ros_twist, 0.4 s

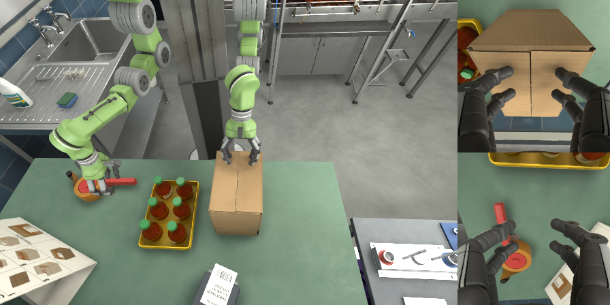R 494 -383 171, 5 -3 -100, 99 -13 5, 48, tips 18 -32 147, 18 32 147, -18 32 147, -18 -32 147. L 515 90 253, 33 -8 -94, 22 97 0, 57, tips 19 37 147, 18 -36 147, -18 -35 147, -18 36 147. Base. Camera 942 25 897, -58 4 -82, 13 99 -5

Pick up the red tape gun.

right_twist: {linear: {x: -0.190, y: -0.140, z: -0.085}, angular: {x: 0.07, y: 0.09, z: 0.01}}
right_gripper: {position: 0.048}
right_thumb: {thumb_x: 0.000, thumb_y: 0.000, thumb_z: 0.000}
right_index: {index_x: 0.000, index_y: 0.000, index_z: 0.000}
right_middle: {middle_x: 0.000, middle_y: 0.000, middle_z: 0.000}
right_ring: {ring_x: 0.000, ring_y: 0.000, ring_z: 0.000}
left_twist: {linear: {x: -0.001, y: -0.001, z: 0.000}, angular: {x: 0.00, y: 0.00, z: 0.00}}
left_gripper: {position: 0.063}
left_thumb: {thumb_x: 0.000, thumb_y: 0.000, thumb_z: 0.000}
left_index: {index_x: 0.000, index_y: 0.000, index_z: 0.000}
left_middle: {middle_x: 0.000, middle_y: 0.000, middle_z: 0.000}
left_ring: {ring_x: 0.000, ring_y: 0.000, ring_z: 0.000}
cmd_vel: {linear: {x: 0.000, y: 0.000}, angular: {z: 0.000}}
